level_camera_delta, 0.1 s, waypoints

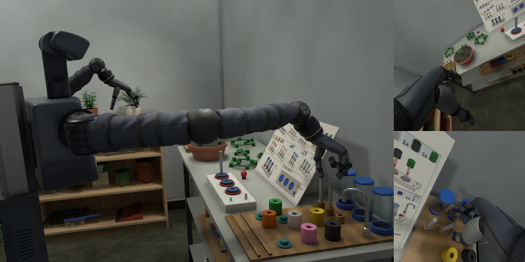R 394 357 1005, 0 100 0, 100 0 -9, 35, tips 15 21 124, 24 72 126, 6 72 125, -10 40 66, -22 40 59. L -354 189 1619, 0 100 0, -93 0 -38, 96, tips 15 12 123, 21 -106 124, 4 -106 125, -13 -107 122, -28 -104 102. Base. Camera 502, -1 20 98, 100 5 0

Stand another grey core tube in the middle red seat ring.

R500511500500500499491t500505500i500494500m500495500r500500499l500500500 L500500500500500500500 B500500500
